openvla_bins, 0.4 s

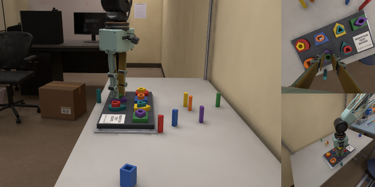R -88 -8 1103, -1 96 29, -51 25 -82, 30. Base. Camera 378, 1 -96 -29

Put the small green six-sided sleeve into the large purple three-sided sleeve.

128 126 128 128 128 128 65 128 128 128
